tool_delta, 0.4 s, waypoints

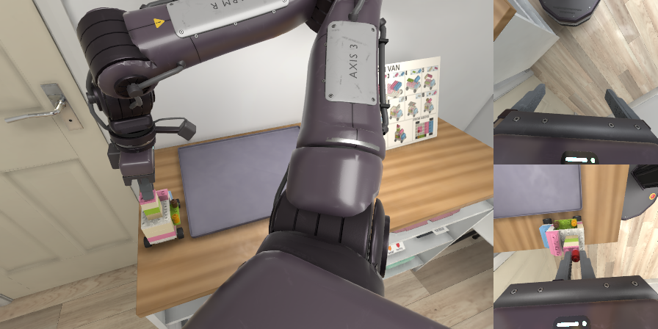R -202 358 304, -12 99 -3, 30 0 -95, 14. L -441 405 40, 0 100 0, -45 0 -89, 110. Base. Head -63 43. Camera 545, 0 68 73, 100 0 0

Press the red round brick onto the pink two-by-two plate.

R501500505500500500486 L500500500500500500500 B500500500
